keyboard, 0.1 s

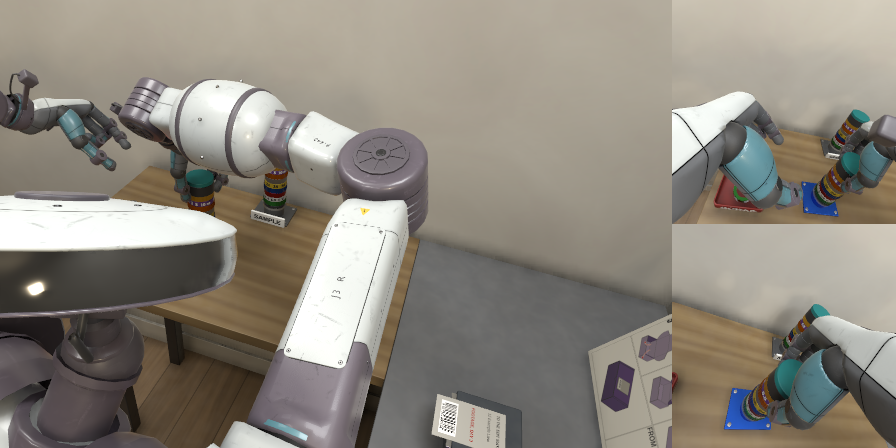R -218 625 893, -1 100 0, 59 1 81, 49, tips 23 21 153, 31 91 154, 6 91 154. L -387 561 898, 71 71 -3, 1 -4 -100, 44, tips 22 -14 153, 21 -102 155, 8 -54 92. Camera 792, 7 61 79, 99 -12 0

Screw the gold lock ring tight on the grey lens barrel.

R> e11 x15
